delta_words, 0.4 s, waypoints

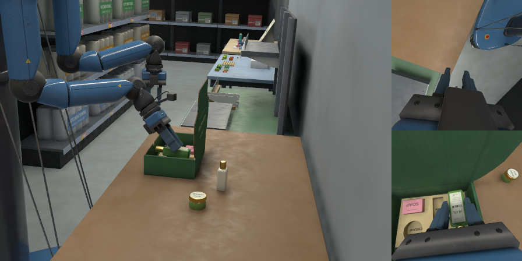R -40 488 1330, 63 75 -22, -15 -16 -98, 37. L -148 453 1731, 0 100 -2, -100 0 -6, 31. Base. Camera 573, 1 31 95, 100 -4 0

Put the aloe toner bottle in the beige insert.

R right 3 down 25 near 4 tipaway 0 close 5 L right 0 B500500500
